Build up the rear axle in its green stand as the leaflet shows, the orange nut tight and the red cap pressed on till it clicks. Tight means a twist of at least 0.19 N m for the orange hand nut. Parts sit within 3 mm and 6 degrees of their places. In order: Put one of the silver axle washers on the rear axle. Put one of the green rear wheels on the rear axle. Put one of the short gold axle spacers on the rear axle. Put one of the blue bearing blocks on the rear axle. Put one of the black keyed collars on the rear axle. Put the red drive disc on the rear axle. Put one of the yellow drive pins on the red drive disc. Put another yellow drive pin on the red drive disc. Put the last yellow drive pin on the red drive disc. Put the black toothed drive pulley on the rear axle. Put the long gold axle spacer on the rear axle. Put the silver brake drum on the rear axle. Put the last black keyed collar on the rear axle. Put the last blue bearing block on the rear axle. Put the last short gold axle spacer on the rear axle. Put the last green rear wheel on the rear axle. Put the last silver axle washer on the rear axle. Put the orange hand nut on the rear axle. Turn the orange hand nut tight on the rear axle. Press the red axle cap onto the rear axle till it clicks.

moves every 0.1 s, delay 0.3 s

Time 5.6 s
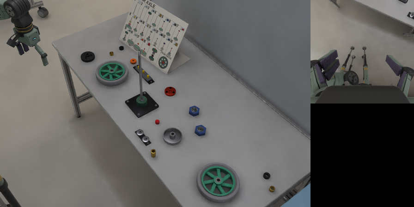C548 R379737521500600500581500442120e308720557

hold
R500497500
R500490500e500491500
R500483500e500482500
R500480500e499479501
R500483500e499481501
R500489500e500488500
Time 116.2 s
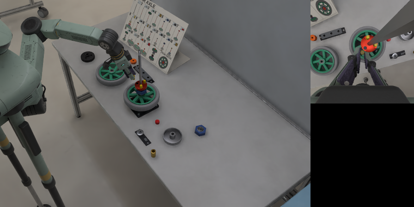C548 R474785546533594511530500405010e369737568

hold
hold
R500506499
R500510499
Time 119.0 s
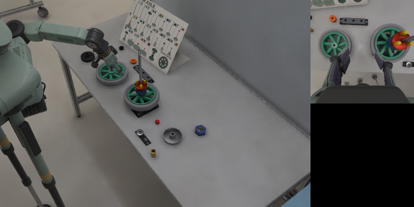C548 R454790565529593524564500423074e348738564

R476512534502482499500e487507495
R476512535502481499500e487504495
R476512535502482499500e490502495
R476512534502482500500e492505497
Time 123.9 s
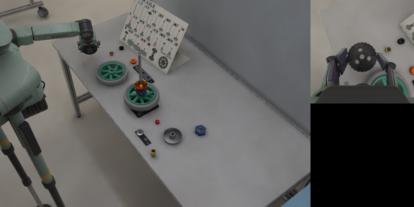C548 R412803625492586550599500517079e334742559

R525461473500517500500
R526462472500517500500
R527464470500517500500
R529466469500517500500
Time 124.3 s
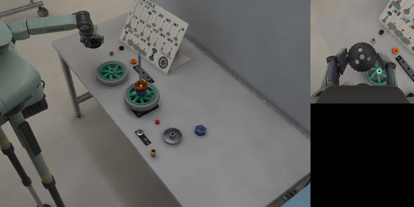C548 R422785614504587550600500492079e333734556

R529469468499517500500
R530470467499517500500
R531471466500517500500
R531474466500516500500e517493505
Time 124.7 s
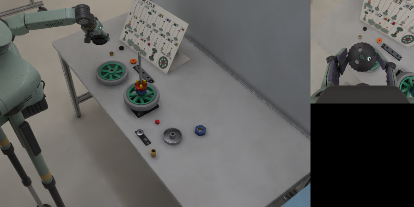C548 R434770601516586548595500467079e336728556

R531475465500516499500e519495506
R532475464500516499500e524502511
R532475464500516500500e529507514
R532475465499517500500
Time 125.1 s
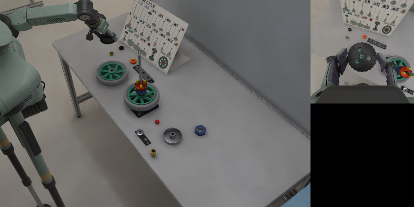C548 R446759588526587543585501447079e341725557

R531476465499516500500
R531474464500516500500
R531475464500516500500
R532475465500516499500e537498505
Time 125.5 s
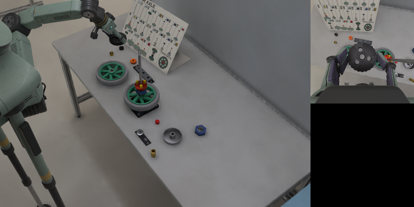C548 R461747571537587534568500426079e356724562

R532476465500516499500e542504507
R530478466500516499500e539500502
R523487473500513500500e527497499
R515497482500508500500
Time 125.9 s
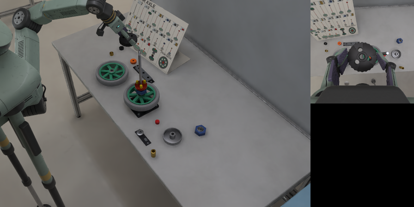C548 R475736556544587524548500412079e372722564

R508501490500504499500
R503501497
R500500500
hold
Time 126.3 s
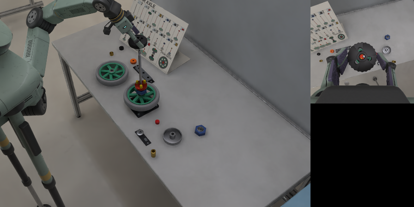C548 R484732545547587517533500406079e381721563

hold
hold
R499508500
R499515499500501500500
R500518500
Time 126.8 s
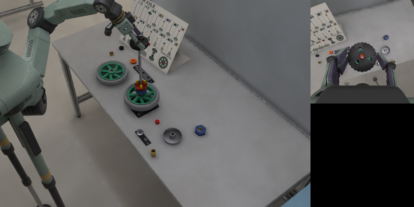C548 R484732545547586517533500406079e380721563

R500516500
R500517500
R500518499
R499520500
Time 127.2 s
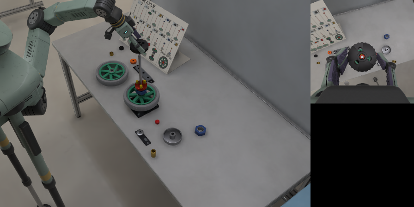C548 R484738545548586516532500405079e379725565

R499521500
R500524500
R500529500
R500538500
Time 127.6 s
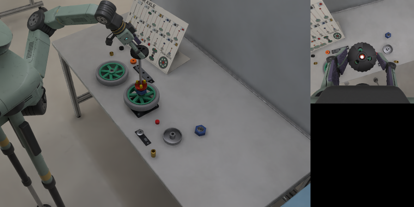C548 R484746545548586516532500405079e377729566

R500545500
R500549500
R500548500
R499544500e497524504
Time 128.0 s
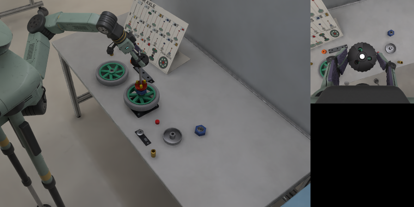C548 R484761545548586516532500405079e375737569

R499539500e498522503
R500528500e498515502
R500518500e499509501
R500512500
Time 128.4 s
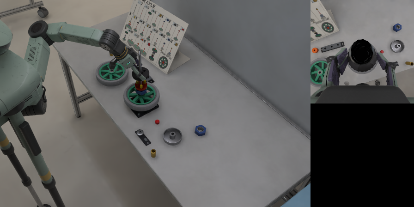C548 R484781545548586516532500405079e373747571

R499511500
R499510500
R500509500
R500506500
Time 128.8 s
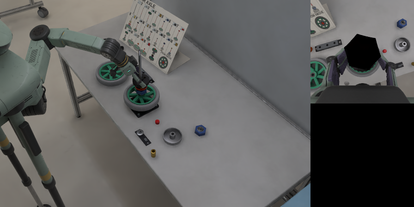C548 R484789545548586516532500405079e373750571

hold
hold
R500501500500500501512
hold
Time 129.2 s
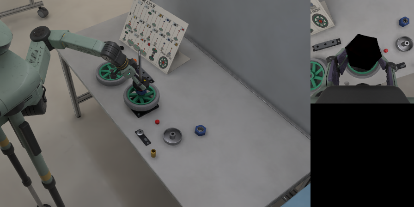C548 R484792545548586516532500405079e373751571

R501501500500500500500
R500500500
R498498499
R491490497
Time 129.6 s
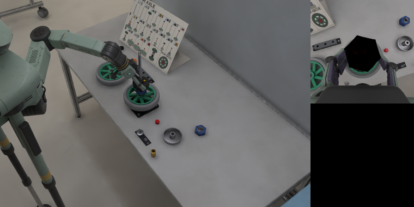C548 R484793545547587516532500405089e373751571

R481480494500500500460
R472474487500500500460
R469471481500500500460
R482466475499499500460
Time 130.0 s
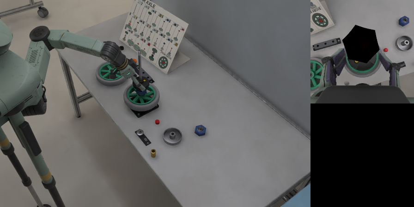C548 R482791544547586516532500405091e371750571

R500462469499499501460
R512468462500499501465e538469496
R517477457500498501500e545470494
R518493454500498500500
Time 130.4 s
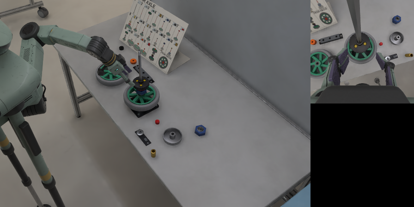C548 R472776535548586516533500406067e368740569

R518507452500498500500
R517519455
R516527457499499500500
R515532461e550509489
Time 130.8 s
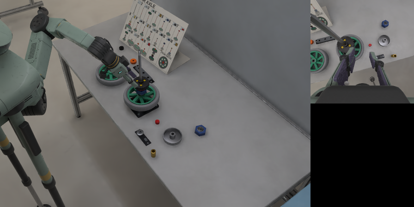C548 R478768519547587518535500406036e383730567

R514536462500499499500e553522490
R514538464500498499500e550520487
R514537464
R513536465500499500500
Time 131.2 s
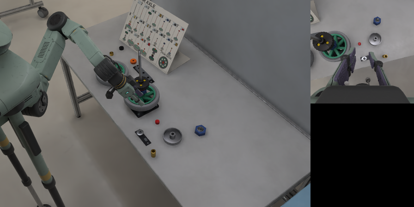C548 R485779500546587519537500407036e404727562

R513537465
R513537465499499500500
R513536466
R511530471500499500500
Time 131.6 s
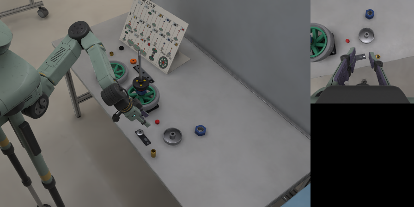C548 R492797483546586521540501408036e430735551

R507522479
R504511489
hold
R500500500
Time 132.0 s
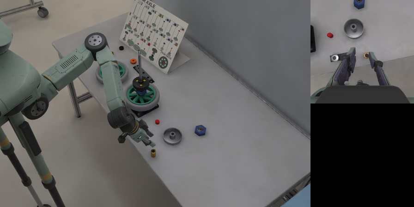C548 R497810471545587521541501409036e442740542

hold
R500502500
R500510500e502510500
R500520500
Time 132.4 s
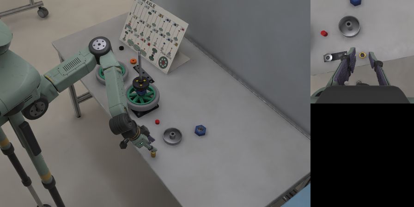C548 R498813468545587521541501409036e444742539

R500526500
R500524500
R500518500
R500512500
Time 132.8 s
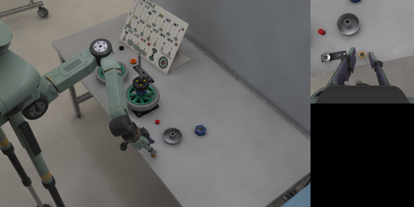C548 R498819468545587521541501409036e446747539

R500507500
R500504500
hold
hold
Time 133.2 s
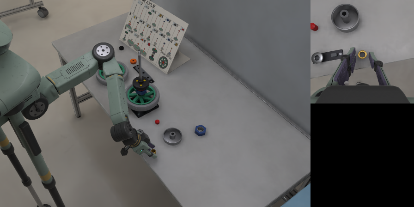C548 R498826468546587521541500409036e446749539

R500500500499500500476
hold
R500500500500500500500
hold
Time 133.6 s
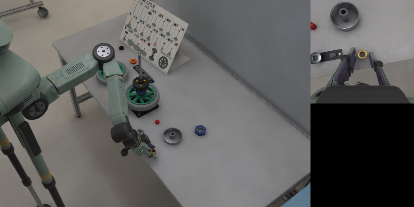C548 R498827468546586521541500409036e447750539

hold
hold
hold
hold
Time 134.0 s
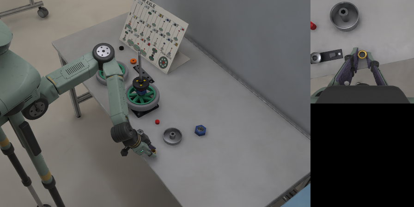C548 R498827468546587521541500409022e446750539

R500498500
R499488502
R498476506
R497467517
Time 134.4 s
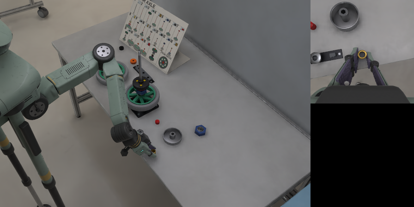C548 R498827468546587521541500409021e446750539

R496462527
R494461532e468478524
R494461533e465482525
R494460533
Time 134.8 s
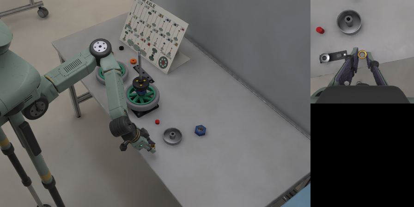C548 R497818471546587520541500409021e442744542

R494460533
R494459534
R494459534
R494460533
